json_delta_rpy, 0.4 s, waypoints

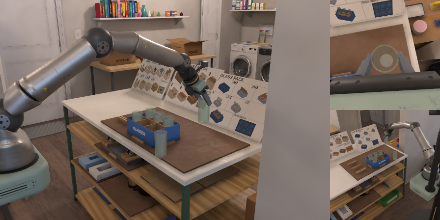R 815 -122 230, 57 -6 -82, -9 -100 0, 54. Base. Camera -97 -1024 614, 58 75 -32, 79 -61 -1

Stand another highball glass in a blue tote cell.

{"arm": {"position": {"x": -76.3, "y": 121.6, "z": 11.8}, "rotation": {"roll": 0.5, "pitch": 0.3, "yaw": 7.2}, "grip": 0.40}}
